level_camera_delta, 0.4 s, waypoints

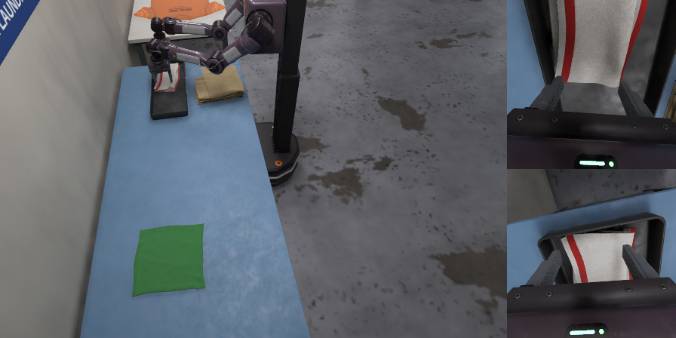R -561 1030 1665, -2 100 0, 100 2 7, 89. L -528 1032 1434, -1 100 0, 100 1 6, 81. Base. Camera 1105, 0 80 60, 100 0 0

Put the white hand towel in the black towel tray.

R514503500500501498500 L496501500500500499500
